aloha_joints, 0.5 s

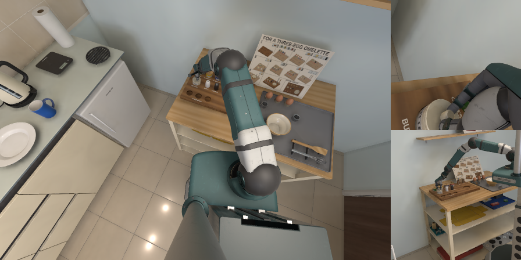R joints -18 68 70 5 0, 726 237 932, 0 0 -100, 95 32 0, 3, tips 16 34 124, 16 59 125, 6 45 63. Torso joints 800. Base. Camera -2 179 1727, 39 4 -92, 10 -100 0
[-0.321, 1.180, 1.225, 0.093, -0.002, 0.03, 0.016, 0.034, 0.124, 0.016, 0.059, 0.125, 0.006, 0.045, 0.063, 0.800, 0.000, 0.000, 0.000]

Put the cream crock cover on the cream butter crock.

[-0.320, 1.174, 1.227, 0.098, -0.003, 0.27, 0.016, 0.015, 0.124, 0.016, 0.078, 0.125, 0.006, 0.044, 0.066, 0.800, 0.000, 0.000, 0.000]
